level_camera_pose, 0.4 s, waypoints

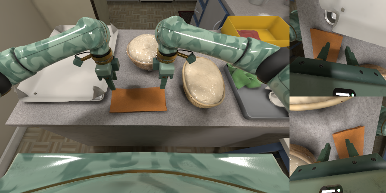R 74 425 320, 0 100 -9, 3 -9 -100, 48. L -134 425 314, 7 99 -10, -2 10 99, 48. Base. Head 0 60. Camera 497, 0 87 50, 100 0 0
R519606330500600491503491400048 L467606328507599490498510599048 B500500500 E500500

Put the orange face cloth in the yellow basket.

R519620331500599488503488401048 L467620329506599488498513599048
